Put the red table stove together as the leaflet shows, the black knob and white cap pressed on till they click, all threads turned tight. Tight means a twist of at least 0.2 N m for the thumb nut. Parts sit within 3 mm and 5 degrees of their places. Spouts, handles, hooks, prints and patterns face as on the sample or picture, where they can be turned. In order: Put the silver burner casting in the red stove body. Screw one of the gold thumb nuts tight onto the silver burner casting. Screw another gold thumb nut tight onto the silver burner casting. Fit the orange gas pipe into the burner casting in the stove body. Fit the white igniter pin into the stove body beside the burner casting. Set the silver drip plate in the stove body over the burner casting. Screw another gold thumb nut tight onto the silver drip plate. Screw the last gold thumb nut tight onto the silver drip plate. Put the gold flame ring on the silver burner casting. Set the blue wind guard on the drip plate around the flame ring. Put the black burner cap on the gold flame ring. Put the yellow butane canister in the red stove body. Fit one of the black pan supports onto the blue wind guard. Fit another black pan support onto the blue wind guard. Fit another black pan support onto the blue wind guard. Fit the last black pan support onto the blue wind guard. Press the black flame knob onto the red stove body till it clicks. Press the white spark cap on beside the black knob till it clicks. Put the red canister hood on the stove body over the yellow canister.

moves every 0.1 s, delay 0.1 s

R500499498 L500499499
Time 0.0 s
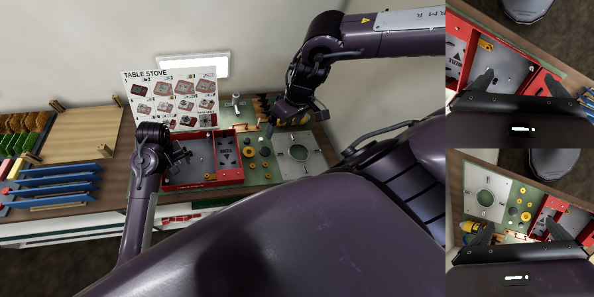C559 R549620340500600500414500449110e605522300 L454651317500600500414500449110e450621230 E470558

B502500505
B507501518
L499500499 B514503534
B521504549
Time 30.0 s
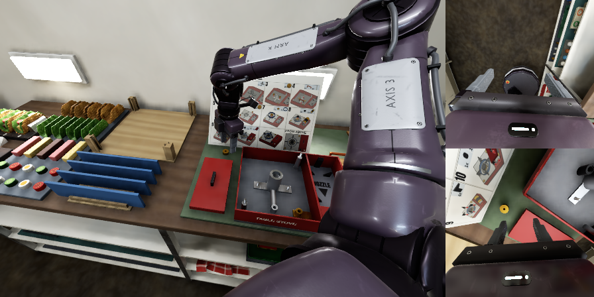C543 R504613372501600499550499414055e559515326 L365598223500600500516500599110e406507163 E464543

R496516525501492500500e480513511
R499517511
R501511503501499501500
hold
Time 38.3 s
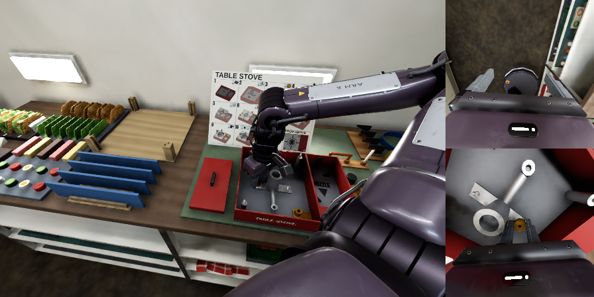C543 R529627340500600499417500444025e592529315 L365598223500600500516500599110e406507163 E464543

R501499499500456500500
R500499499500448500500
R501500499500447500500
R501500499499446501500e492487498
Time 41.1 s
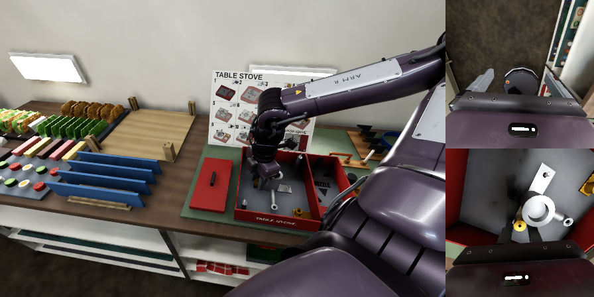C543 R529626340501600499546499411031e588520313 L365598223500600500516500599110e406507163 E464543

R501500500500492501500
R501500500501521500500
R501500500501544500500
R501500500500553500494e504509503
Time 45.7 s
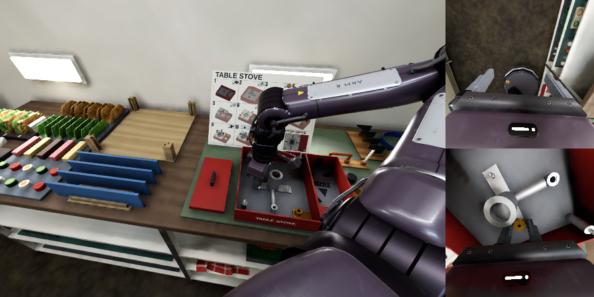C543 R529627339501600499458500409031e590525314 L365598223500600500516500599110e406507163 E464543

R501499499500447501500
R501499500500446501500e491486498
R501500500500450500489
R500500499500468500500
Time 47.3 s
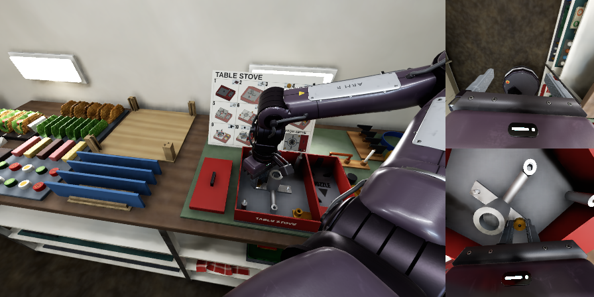C543 R529627339500600499417500444025e592529314 L365598223500600500516500599110e406507162 E464543

R501499498500456500500
R501499499500448500500
R501499499500446500500
R501500499500446500500e492486499
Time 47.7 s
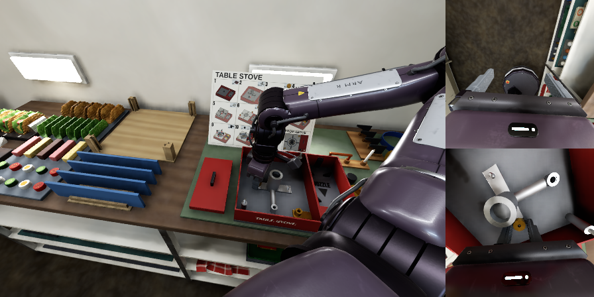C543 R529627339501600499458500409031e591526314 L365598223500600500516500599110e406507163 E464543

R501499500499446501500
R501499500499446501500
R500499500500450501489
R501500499500468500500
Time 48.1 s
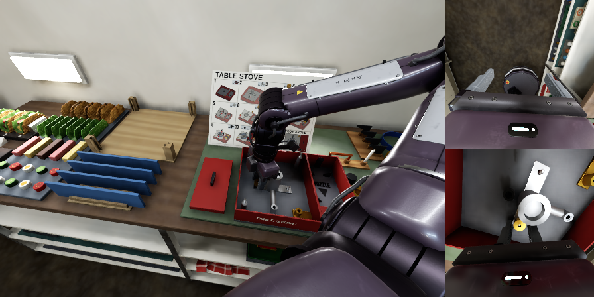C543 R529627340500600499538499407031e588521313 L365598223500600500516500599110e406507163 E464543

R501500499500492500500
R500499499501521500500
R501499499501544500500
R501499499500553500500e504509502
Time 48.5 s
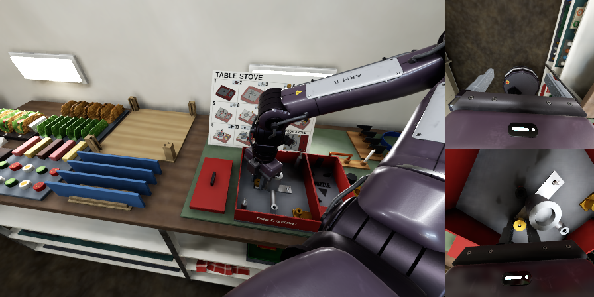C543 R529627339501600499550499414025e588520313 L365598223500600500516500599110e406507163 E464543

R501499499500555500500
R501499499500555499494
R501499499500555499500
R501499499501555500500
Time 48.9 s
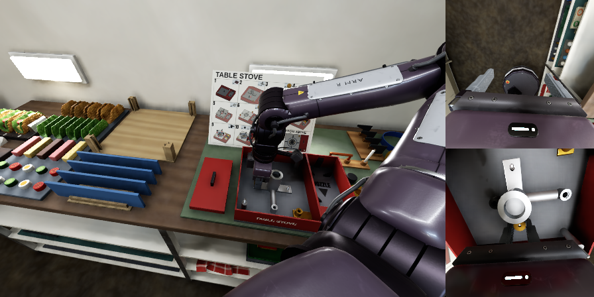C543 R529627339501600499471499404025e590525314 L365598223500600500516500599110e406507163 E464543

R501499499501551500510
R501499498500531500506
R501499498500509500500
hold
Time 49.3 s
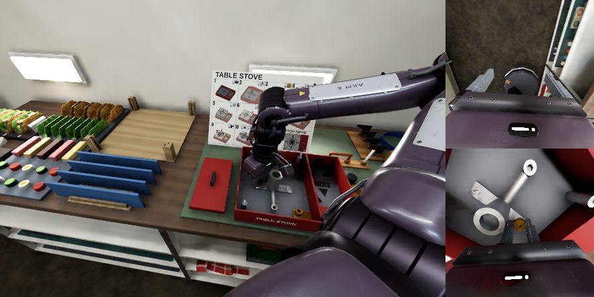C543 R529627339500600499417500444025e592529314 L365598223500600500516500599110e406507163 E464543

hold
hold
hold
hold
hold
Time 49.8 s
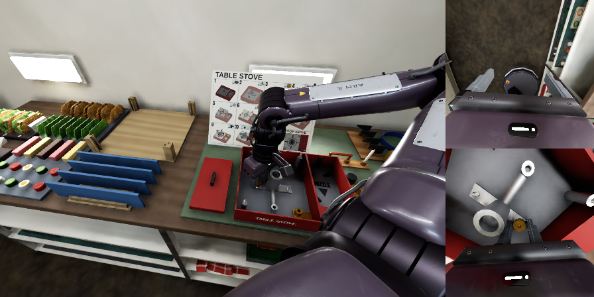C543 R529627339500600499417500444031e592529314 L365598223500600500516500599110e406507163 E464543

R501499500500477500500
R501499499500454500500
R501500499500447500500e492486500
R500500499500447500500
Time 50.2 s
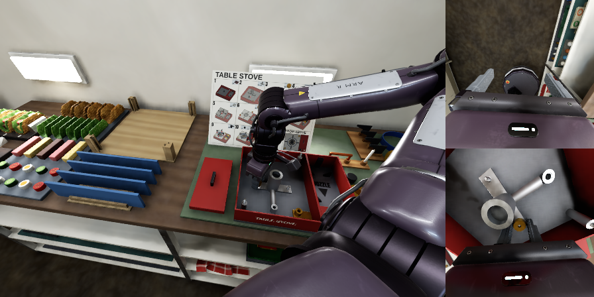C543 R529627339501600499449500414031e592527314 L365598223500600500516500599110e406507163 E464543

R501499499500446500500
R501499500499446501500
R501499500499447501500
R501499500500450501489
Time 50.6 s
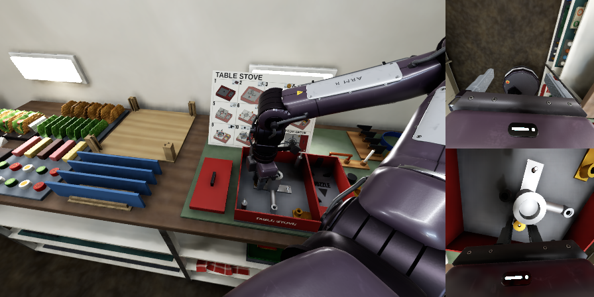C543 R529627339501600499528499404031e589522314 L365598223500600500516500599110e406507163 E464543

R501499499500468500500
R500500499500491500500
R500500499500520500500e500502501
R501500499501544500500
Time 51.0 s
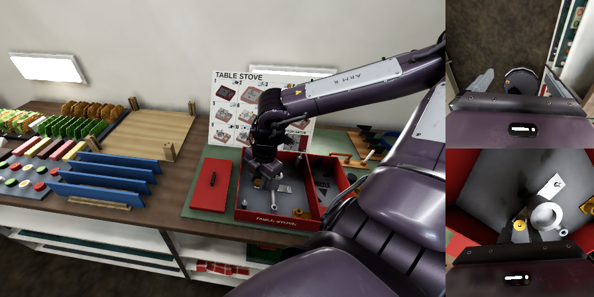C543 R529627339501600499558499418027e587519313 L365598223500600500516500599110e406507163 E464543

R501499499501554500500
R501499499500555500500
R501499499500555499494
R501499499500555499500
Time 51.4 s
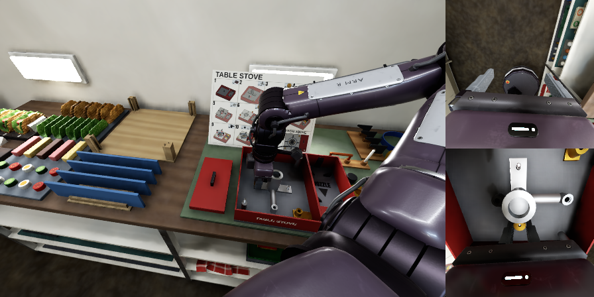C543 R529626339500600499491499400025e590524313 L365598223500600500516500599110e406507163 E464543

R501499499500555500500
R501499498500551500510e502506501
R501499498500530500506
R501499498500505500500
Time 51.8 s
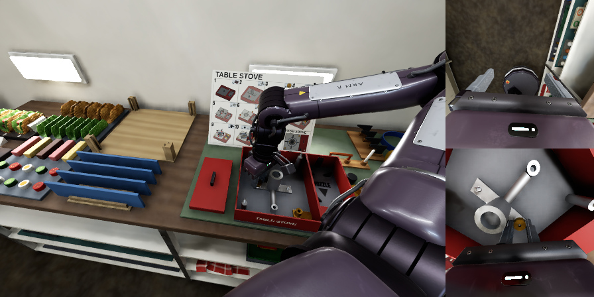C543 R529626339500600499418500442025e592528314 L365598223500600500516500599110e406507163 E464543

R501499499500478500500
R501499500500456500500
R500500500500447500500
R501500499500446500500
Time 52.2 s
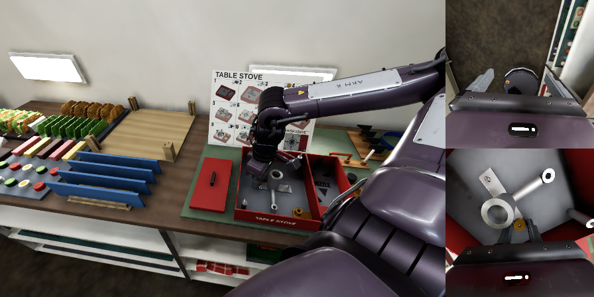C543 R529626340501600499449500414031e591526314 L365598223500600500516500599110e406507163 E464543

R501499499500447501500
R501499499500447501500
R501499499500446500500
R500499499500449500489e491485499
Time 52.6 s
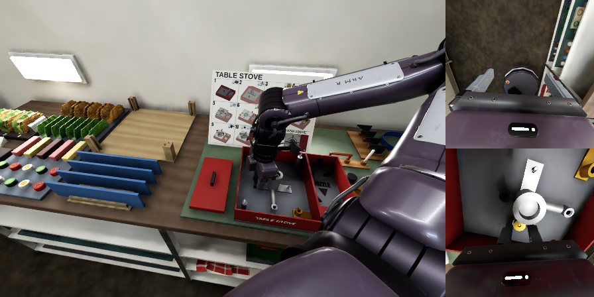C543 R529626339501600499528499404031e589522313 L365598223500600500516500599110e406507163 E464543

R501500499500468500500
R501500499500492500500
R501499500500521500500
R501499500500544500500
